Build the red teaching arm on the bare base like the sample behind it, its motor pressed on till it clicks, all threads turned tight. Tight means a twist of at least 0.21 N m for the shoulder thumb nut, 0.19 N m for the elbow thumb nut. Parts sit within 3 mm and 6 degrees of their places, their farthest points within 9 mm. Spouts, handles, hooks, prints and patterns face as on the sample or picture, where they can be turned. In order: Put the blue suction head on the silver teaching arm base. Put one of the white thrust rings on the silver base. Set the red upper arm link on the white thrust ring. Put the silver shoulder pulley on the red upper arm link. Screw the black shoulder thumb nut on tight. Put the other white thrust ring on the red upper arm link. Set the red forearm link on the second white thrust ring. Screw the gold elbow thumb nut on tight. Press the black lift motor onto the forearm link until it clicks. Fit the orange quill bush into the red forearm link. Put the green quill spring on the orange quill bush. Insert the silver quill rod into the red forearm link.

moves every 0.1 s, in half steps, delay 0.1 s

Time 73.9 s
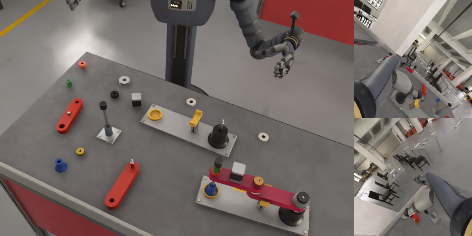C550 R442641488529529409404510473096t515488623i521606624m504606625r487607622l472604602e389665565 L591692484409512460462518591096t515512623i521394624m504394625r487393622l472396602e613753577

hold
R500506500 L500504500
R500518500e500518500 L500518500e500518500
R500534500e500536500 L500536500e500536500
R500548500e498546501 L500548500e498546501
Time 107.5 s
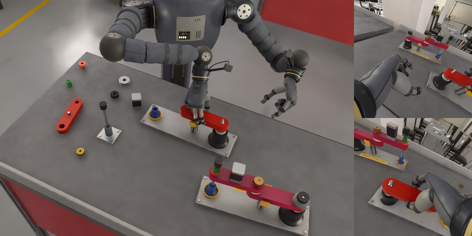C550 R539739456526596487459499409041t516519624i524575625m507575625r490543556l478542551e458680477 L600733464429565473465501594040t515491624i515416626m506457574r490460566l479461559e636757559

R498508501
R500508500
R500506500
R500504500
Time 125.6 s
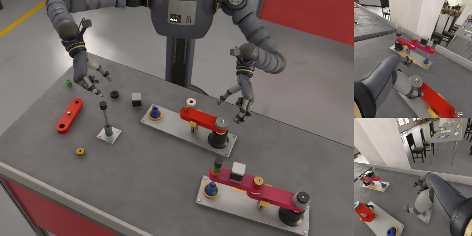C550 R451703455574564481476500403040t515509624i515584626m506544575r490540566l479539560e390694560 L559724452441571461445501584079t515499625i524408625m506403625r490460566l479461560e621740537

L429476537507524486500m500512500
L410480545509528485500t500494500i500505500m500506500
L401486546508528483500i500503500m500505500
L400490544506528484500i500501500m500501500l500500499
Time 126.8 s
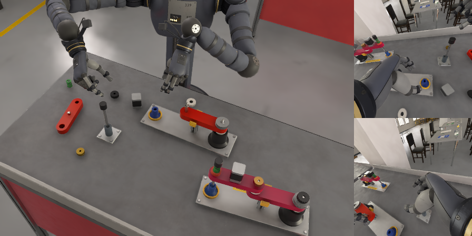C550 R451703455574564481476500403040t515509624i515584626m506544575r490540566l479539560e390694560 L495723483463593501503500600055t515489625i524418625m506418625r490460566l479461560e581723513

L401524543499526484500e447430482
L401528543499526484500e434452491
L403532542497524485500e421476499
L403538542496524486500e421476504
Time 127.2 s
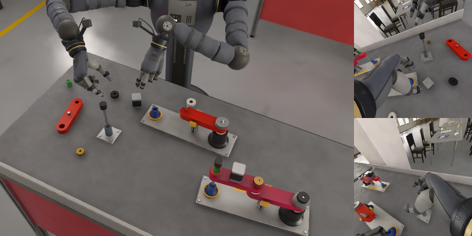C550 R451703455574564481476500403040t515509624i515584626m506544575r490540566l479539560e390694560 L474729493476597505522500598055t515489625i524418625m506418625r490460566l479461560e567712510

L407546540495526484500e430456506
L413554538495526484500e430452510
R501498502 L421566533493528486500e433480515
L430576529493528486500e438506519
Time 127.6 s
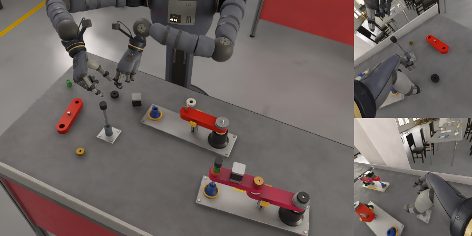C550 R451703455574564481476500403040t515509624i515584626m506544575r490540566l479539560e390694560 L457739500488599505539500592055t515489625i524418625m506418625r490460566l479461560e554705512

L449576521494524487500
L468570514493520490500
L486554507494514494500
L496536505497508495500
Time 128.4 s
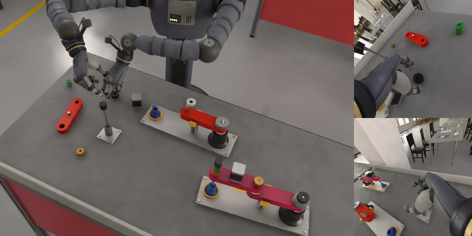C550 R451703455574564481476500403040t515509624i515584626m506544575r490540566l479539560e390694560 L447759505500600500556500583055t515489625i524418625m506418625r490460566l479461560e542710516

L502500499t500495500i500504500m500504500
L501512502i500505500m500505500
L502524503t500495500i500505500m500505500
L501524502t500496500i500505500m500505500
L502516499t500496500i500505500m500505500
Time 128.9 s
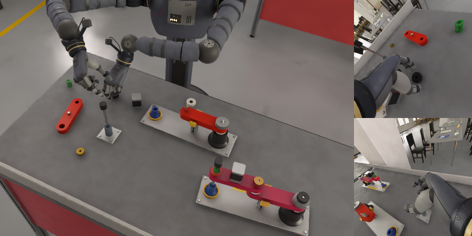C550 R451703456574564481476500403040t515509624i515584626m506544575r490540566l479539560e390694560 L447762505500600500556500583045t515484625i524423626m506423625r490460566l479461560e542712516

L500510500t500496500i500505500m500505500
L500506500t500496500i500505500m500505500
Lt500495500i500506500m500505500
Lt500495500i500506500m500505500
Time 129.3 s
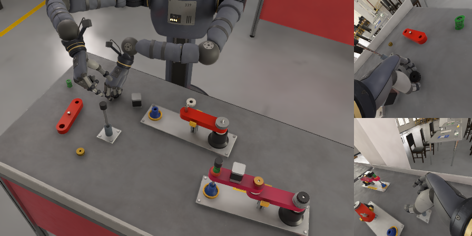C550 R451703456574564481476500403040t515509624i515584626m506544575r490540566l479539560e390694560 L447764505500600500556500583034t515479625i524430626m506430625r490460566l479461560e542713517

Lt499500500i500503500m500505500
Lt500493499i499503499m500502499
Lt501486497i499505498m500504498r500500497l500500498
Lt502480495i499507498m500506497l501500497
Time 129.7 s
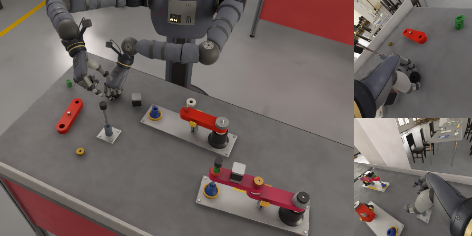C550 R451703456574564481476500403040t515509624i515584626m506544575r490540566l479539560e390694560 L447764505500600500556500583031t515478625i524433626m506432625r490460566l479461560e542713517

Li499508498m500507497r500500497
L501500502i499510498m500509497r500500497l501499497
L501496502r500500497
L502478499500496500500r500500497l500500498
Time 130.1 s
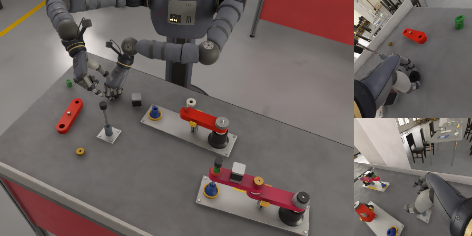C550 R451703455574564481476500403040t515509624i515584626m506544575r490540566l479539560e390694560 L447764505500600500556500583029t515476624i524432626m506432625r490460562l479460556e542713517

L505456497500492500500r500500497l500500498e498472497
L514432493500488500500e503460493
L529414486499482498500r500499498l500499498e515450490
L547410476500480500500e526436485
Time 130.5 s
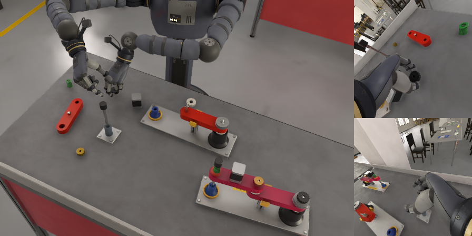C550 R450703455574564481476500403040t515509624i515584626m506544575r490540566l479539560e390694560 L449755504500600500552500586029t515476624i524433626m506432625r490460559l479460553e543708516

L560414470500480500500e545422485
L571424463500480500500r499499499l500499499e556416487
L579434460500480500500e563434490
L584444457502480499500e564456492
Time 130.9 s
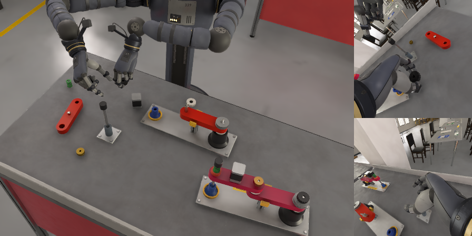C550 R451703456574564481476500403040t515509624i515584626m506544575r490540566l479539560e390694560 L461737497500600499538501593029t515476624i524433626m506432625r490459557l478459552e552692513

L589452454502480499500r500499499
L592458451500480500500
L592466451500480500500
L594470450499480498500
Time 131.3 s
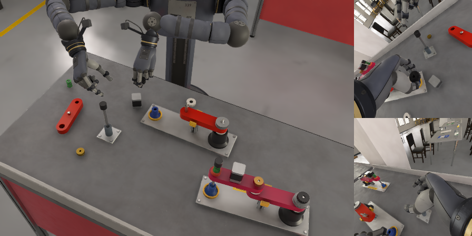C550 R451703455574564481476500403040t515509624i515584626m506544575r490540566l479539560e390694560 L483725486499600500521500598029t515476624i524433626m506432625r490458556l478458551e572685511

L594474450499480498500e570488504
L597480451502480499500e569490507
L599484450502480499500e569494510
L597486448500480500500
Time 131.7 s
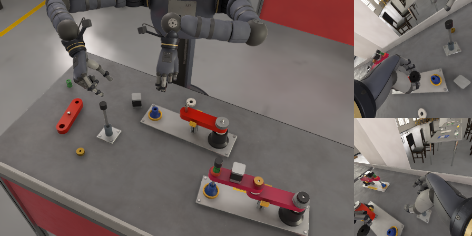C550 R451703456574564481476500403040t515509624i515584626m506544575r490540566l479539560e390694560 L504720475500600500506500600029t515476624i524433626m506432625r490458556l478458551e587683512

L596490449500480500500
L597496451499480498500
L599500450499480498500
L597504448500480500500e553504518
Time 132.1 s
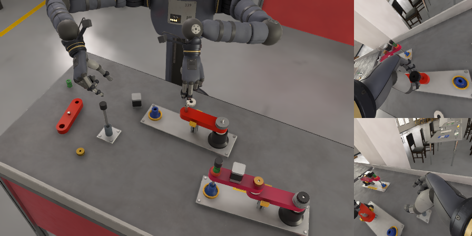C550 R451703455574564481476500403040t515509624i515584626m506544575r490540566l479539560e390694560 L523718465500600500492500600029t515476624i524433626m506432625r490458556l478458551e598684514

L597508448500478500500
L597516451500478500500
L589524454500478500500
L566528466499482498500
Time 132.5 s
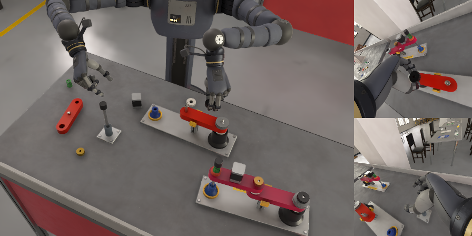C550 R451703456574564481476500403040t515509624i515584626m506544575r490540566l479539560e390694560 L547721452500600500474500597029t515476624i524433626m506432625r490458556l478458551e610688519

L541526478499486498500
L518520491500490500500
L505512497
L502506499499498498500
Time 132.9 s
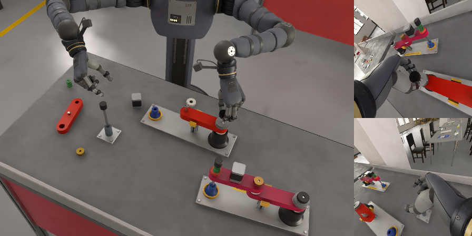C550 R451703455574564481476500403040t515509624i515584626m506544575r490540566l479539560e390694560 L555726448500600500466500594029t515476624i524433626m506432625r490458556l478458551e612690519

hold
hold
hold
L498504501
L497508502
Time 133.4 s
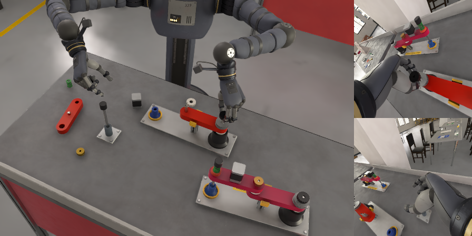C550 R451703455574564481476500403040t515509624i515584626m506544575r490540566l479539560e390694560 L555727448501600500465500594029t515476624i524433626m506432625r490458556l478458551e611690519

L498512501
L500516500501500502500t503482496i498510497r500499499
L500518500
L500516500
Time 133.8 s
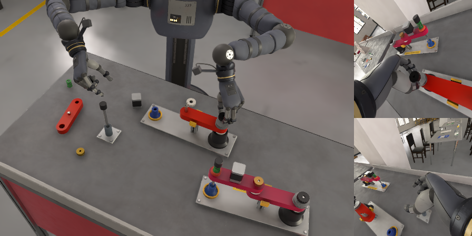C550 R451703455574564481476500403040t515509624i515584626m506544575r490540566l479539560e390694560 L555730448500600500465500594029t516476624i524433626m506432625r490457556l478458551e612692519

L499510503
L498504501
L498504501
hold
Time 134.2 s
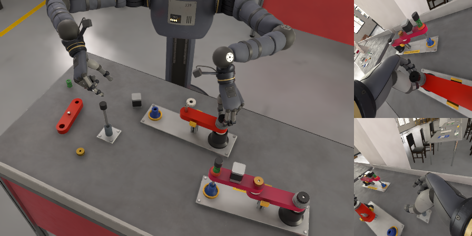C550 R451703456574564481476500403040t515509624i515584626m506544575r490540566l479539560e390694560 L555731448500600500465500594029t516476624i524432625m506432625r490457556l478458551e612693519

hold
L503502491t501491498i499505499m500504499
L507500481t500499500i500500501m500501500
L507498481t500500499i500497500m500498500
L506500487498500501500t501499499i500495500m500495500
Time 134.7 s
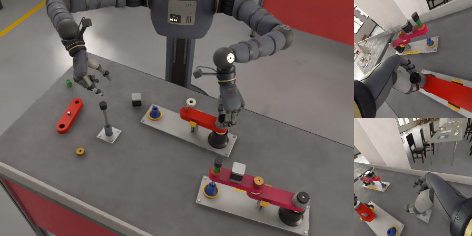C550 R450703456574564481476500403040t515509624i515584626m506544575r490540566l479539560e390694560 L555731447500600501465499594034t515483625i523434626m506434625r490457556l478458551e611693519

Lt501497499i500495499m500494500
Lt501499500i500491500m500491500r500501502l500501502
Lt501500500i500491500m500491500r500503503l500501504
Lr500502506l500501503
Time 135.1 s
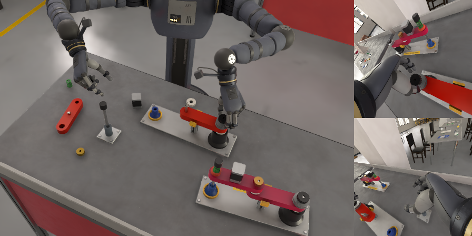C550 R451703456574564481476500403040t515509624i515584626m506544575r490540566l479539560e390694560 L556731446499600500465500594050t515488625i524423625m506423625r490459558l478459553e611693519

L517500496r500501504l501501505
L536500493t500497499
L541502478r500500502l501501503
L533502459t497492499r500500502l500500502
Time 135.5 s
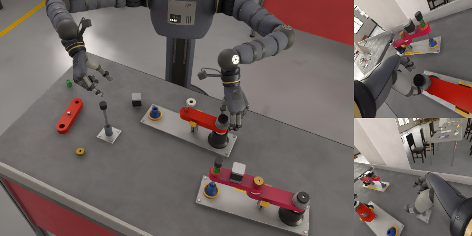C550 R450703456574564481476500403040t515509624i515584626m506544575r490540566l479539560e390694560 L560731445499600500465500594058t516493624i523421625m506420625r490460562l479460558e613693520

L509500451t500489500r500500502
L481500453t503488500r500500502l500500501
L460498471t505491500r500500502
L449500495t506496501r500500502
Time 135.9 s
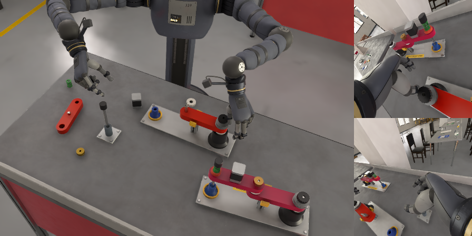C550 R451703455574564481476500403040t515509624i515584626m506544575r490540566l479539560e390694560 L561731435499600500465499594046t511482623i523421625m506420625r490460564l478461559e609694518

L457500521t506501501
L470500541t504506501
L495500547t501509501e524492511
L518502546t498511501
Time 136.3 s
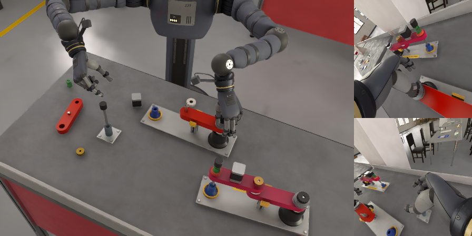C550 R450703455574564481476500403040t515509624i515584626m506544575r490540566l479539560e390694560 L553731441499600500465500594043t521479624i523421625m506420625r490460566l478461559e607693517

L536500529t495510501
L550502508t491508500
L547502481t490502500
R503500498 L536502460t491496499
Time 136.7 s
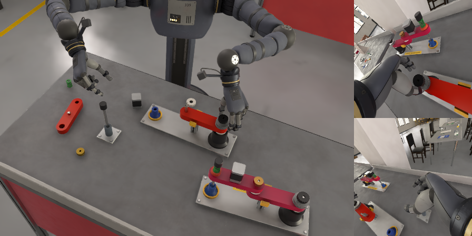C550 R451703456574564481476500403040t515509624i515584626m506544575r490540566l479539560e390694560 L561732444499600500465500594061t516496624i523421625m506420625r490460566l478461559e614694520

L509500451t495491500
L482500454t500489500
L462500472t504490500
L451500494t508493500
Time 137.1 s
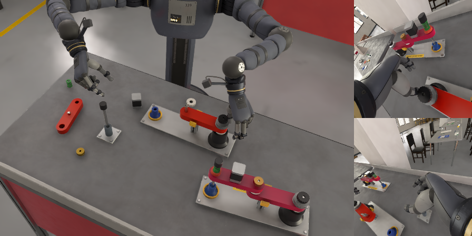C550 R451703455574564481476500403040t515509624i515584626m506544575r490540566l479539560e390694560 L561732435499600500465500594051t506487624i523421625m506420625r490460566l478461559e609694518

L454500521t509499501
R497500502 L464502543t509505502e504494502
R499498503 L491502552t505511502
L517502548t500514501
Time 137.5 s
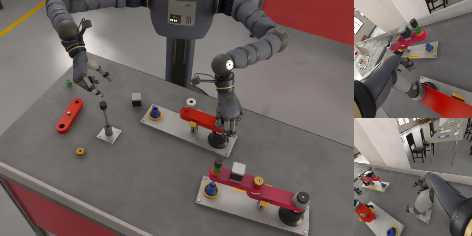C550 R450704455574564481475500403040t515509624i515584626m506544575r490540566l479539560e390694560 L553732441499600500465500594043t521478624i523421625m506420625r490460566l478461559e607693517

L539502530t496512500
L552502506t493509500
R503500498 L547502481t491503500
L534502461t492496500
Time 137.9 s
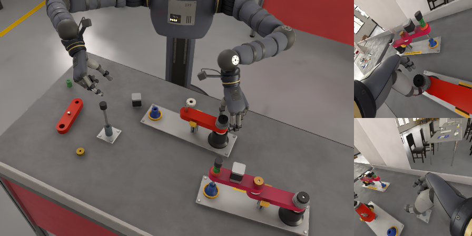C550 R451703456574564481476500403040t515509624i515584626m506544575r490540566l479539560e390694560 L560732444499600500465500594060t519496624i523421625m506420625r490460566l478461559e613694519

R499502498 L507500452t495491500
L482500454t500489500
L462500472t504489501
L449500495t508492501e463490484
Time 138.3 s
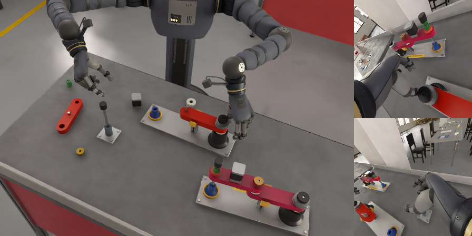C550 R451703455574564481476500403040t515509624i515584626m506544575r490540566l479539560e390694560 L561732435499600500465500594049t507485623i523421625m506420625r490460566l478461559e608695517

L451502520t510498501
R497498502 L463502541t510505501
R499498503 L491504552t506511501
L520502549t501512501
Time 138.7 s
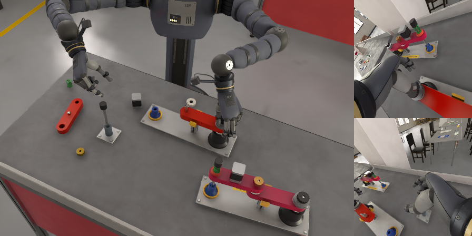C550 R450703455574564481475500403040t515509624i515584626m506544575r490540566l479539560e390694560 L553732441499600500465500594044t520480624i523421625m506420625r490460566l478461559e607694517

L539500530t497510501
L550502508t493508500
R503500498 L548502483t492502500
L537502459t491496500
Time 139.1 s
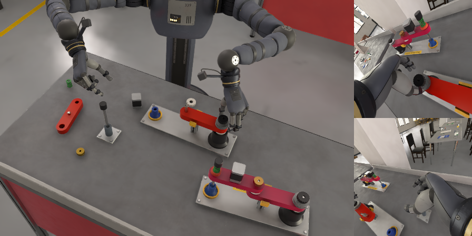C550 R450703456574564481475500403040t515509624i515584626m506544575r490540566l479539560e390694560 L560732445499600500465500594060t520495624i523421625m506420625r490460566l478461559e613694520

L512500445t494491500
R499502498 L483500442t499489500e450490475
L456500462t502491500
L436498490t504494500
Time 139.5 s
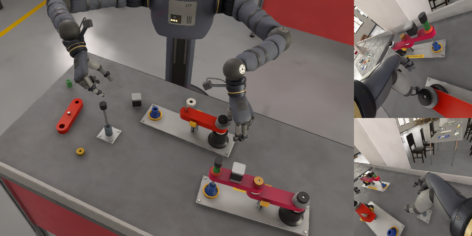C550 R451704455574564481476500403040t515509624i515584626m506544575r490540566l479539560e390694560 L560732433499600500465499594051t512487624i523421625m506420625r490460566l478461559e606694516

L443498526t503498500
L466498554t502501500
L499498568
R501498502 L524500566
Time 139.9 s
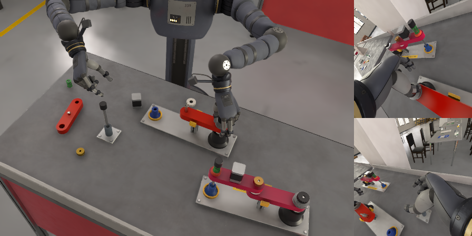C550 R451703455574564481476500403040t515509624i515584626m506544575r490540566l479539560e390694560 L551732441500600499465500594050t515485624i523421625m506420625r490460566l478461559e604694515

L525500546
L512500518
hold
hold
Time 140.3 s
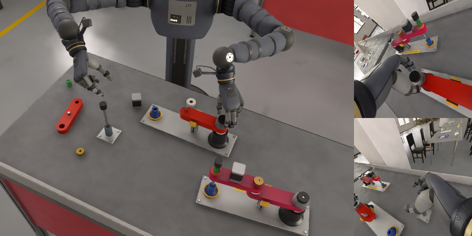C550 R451703455574564481476500403040t515509624i515584626m506544575r490540566l479539560e390694560 L555732448499600499465500594050t515486624i523421625m506420625r490460566l478461559e612694519

Lt500498500i500501500m500501500
L500502500t500495500i500505500m500504500
hold
Lt500496500i500505500m500504500
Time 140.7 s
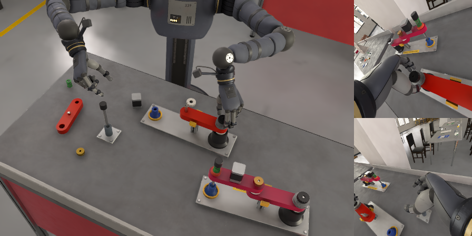C550 R451703456574564481476500403040t515509624i515584626m506544575r490540566l479539560e390694560 L555732448499600500465500594045t515483624i523424625m506423625r490460566l478461559e612694519

Lt500496500i500505500m500504500
Li500505500m500504500
Lt500496500i500504500m500504500
Lt500496500i500504500m501504500
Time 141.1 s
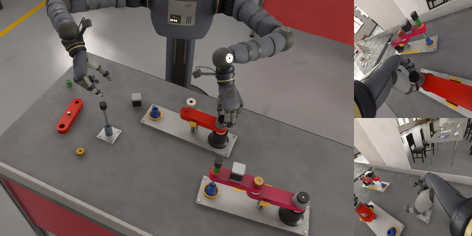C550 R451703455574564481476500403040t515509624i515584626m506544575r490540566l479539560e390694560 L555733448499600500465500594033t515478624i524430625m506429625r490460566l478461559e612695519

Lt500496500i501500500m501504500
Lt501500500i500501500m501500500
Lt501485496i499508498m499506498r500500499l501500499
L500500500500502500500t503470490i498515496m499514495r500500497l501500497
L500500500500516500500
L500498500500530500500t503471490i498515496m500514495r500500497l501500497e522500512
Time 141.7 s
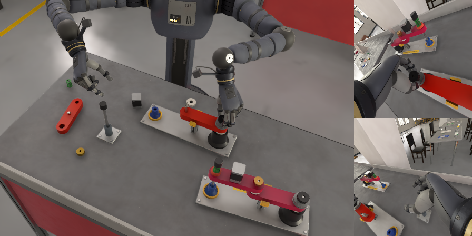C550 R451703455574564481476500403040t515509624i515584626m506544575r490540566l479539560e390694560 L555733448500600500467500594028t515475624i524432625m506431625r490460564l479461558e612695519

L500498500500536500500t503470490m500514495r500500497
L497498499500538500500t503469489i498516495m500515494r500500497l500500498
L497498499500538500500t503468488r500500497l500500498
L497498499498538501500r500500497l500500498
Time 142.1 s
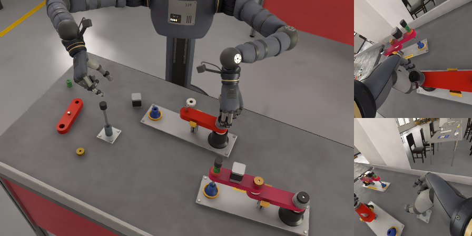C550 R451703455574564481476500403040t515509624i515584626m506544575r490540566l479539560e390694560 L555733448500600500497500600028t515475624i524433625m506431625r490460560l479461554e618696522

L498498501498538501500t504465486i497517495m499516494l500499498
L498498501500538500500t505462484i497519494m499518493r500499498l500499498e518500512
L497498499500538500500t505461483i497520493m499519492
L498498501500534500500l500499499
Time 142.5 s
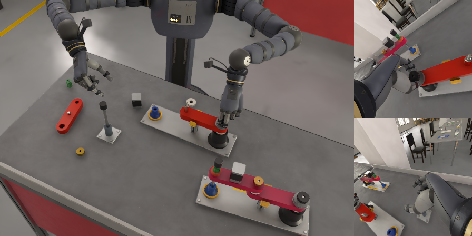C550 R451703455574564481476500403040t515509624i515584626m506544575r490540566l479539560e390694560 L555733448500600500526500597027t515475624i524433625m505432625r491459557l479460552e621697524

L498498501498520501500r499499499l500499499
hold
L497498499500502500500
Lt504461482r500498499
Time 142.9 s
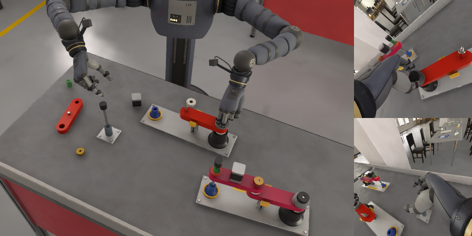C550 R451703455574564481476500403040t515509624i515584626m506544575r490540566l479539560e390694560 L555733448500600500535500594027t515475624i524433625m505432625r490459557l478459551e622698525

hold
L498498501500502500500
L498498501500514500500
L498498501500526500500
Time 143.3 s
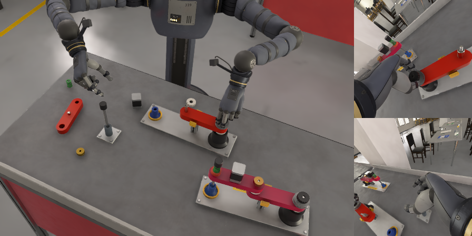C550 R451703455574564481476500403040t515509624i515584626m506544575r490540566l479539560e390694560 L555733448500600500537500593027t515474624i524433625m505432625r490457556l478459551e622698525

L498498501500532500500
L498498501498532501500
L498498501498520501500
L498498501500508500500
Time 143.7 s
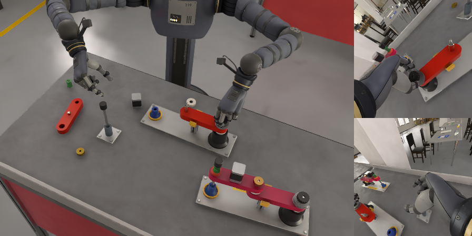C550 R451703455574564481476500403040t515509624i515584626m506544575r490540566l479539560e390694560 L555733449499600499558501582027t515474624i524433625m505432625r490457556l478459551e623700526

hold
Lt503461483
L497498502500502500500
L497498502500514500500
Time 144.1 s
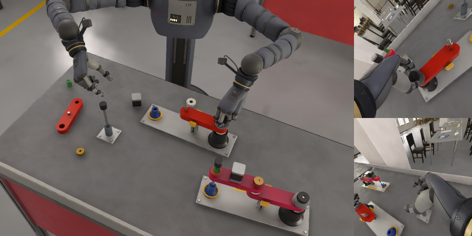C550 R451703455574564481476500403040t515509624i515584626m506544575r490540566l479539560e390694560 L555733449500600500559501581027t515474624i524433625m505432625r490457556l478459551e623700525

L498498501500528500500
L498498501500534500500
L498498501500532500500
L498498501500520500500
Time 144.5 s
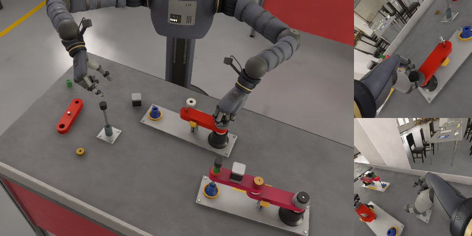C550 R451703455574564481476500403040t515509624i515584626m506544575r490540566l479539560e390694560 L555733449500600500575500566027t514474624i524433625m505431625r490457556l478459551e622701524

hold
hold
L498498501500516500500e495496496
L498498501500532500500
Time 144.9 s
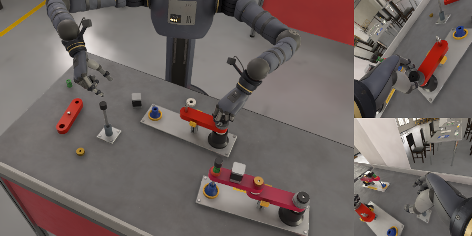C550 R451703455574564481476500403040t515509624i515584626m506544575r490540566l479539560e390694560 L555733449500600500579500562027t514474624i524433625m505431625r490457556l478459551e621702524

L498498501500536500500
L498498501500534500500
L498498501500522500500
hold
